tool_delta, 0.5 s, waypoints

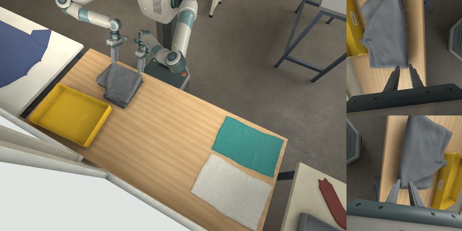R -434 1103 912, -21 87 -44, -38 -49 -78, 28. L -228 1101 813, -21 87 -45, 38 50 78, 31. Base. Camera 1986, 1 92 38, 100 -1 0

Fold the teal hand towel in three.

R481587434544498502507 L496410435455501502504 B500500500
